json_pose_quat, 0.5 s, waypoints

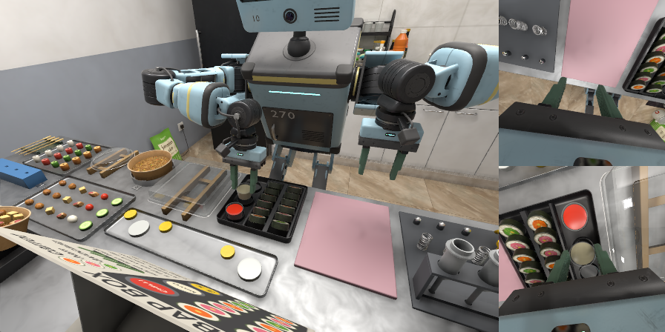R 474 -58 862, 18 0 -98, 0 -100 0, 46. L 411 268 948, -1 0 -100, 1 -100 0, 56. Base. Camera 948 187 1273, -76 -36 -54, -40 92 -5
{"right": {"position": [0.474, -0.058, 0.862], "rotation": [0.000, 0.996, -0.002, 0.090], "gripper": 0.046}, "left": {"position": [0.411, 0.268, 0.948], "rotation": [0.001, 1.000, 0.003, -0.005], "gripper": 0.056}, "base": [0.000, 0.000, 0.000]}

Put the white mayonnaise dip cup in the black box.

{"right": {"position": [0.474, -0.058, 0.841], "rotation": [-0.002, 0.996, -0.002, 0.089], "gripper": 0.061}}
